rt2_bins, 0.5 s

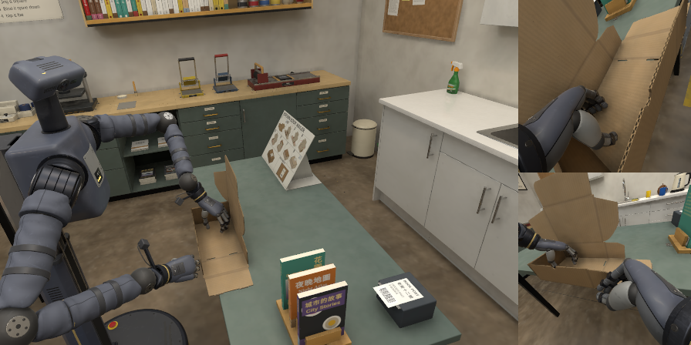R 345 -176 867, 9 75 -65, 99 -3 11, 1, tips 15 37 125, 21 53 126, 4 54 126, -12 55 122, -27 57 109. L 474 48 817, 0 0 -100, -79 61 0, 52, tips 15 -13 124, 21 -79 125, 4 -81 125, -12 -82 122, -28 -84 109. Base. Camera 390 -1094 1664, 22 86 -47, 96 -27 -6

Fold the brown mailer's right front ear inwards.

0 128 130 120 129 128 127 255 129 137 125 127 123 126 128 125 126 128 126 128 128 127 128 128 128 128 128 128 128 84 128 129 129 128 125 129 128 127 129 128 128 128 128 128 128 128 128 128
